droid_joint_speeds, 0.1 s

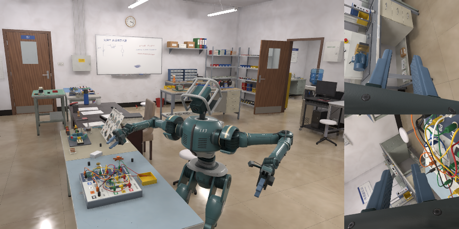R joints 105 123 -103 127 -105 26 110, 397 -497 232, 93 0 -36, -35 20 -91, 30. L joints 77 122 -87 126 -111 10 125, 399 502 233, 94 0 -35, -34 -20 -92, 30. Torso joints 354. Base. Camera 1510 777 846, -80 -55 -23, -57 82 2

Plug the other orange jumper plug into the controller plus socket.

done
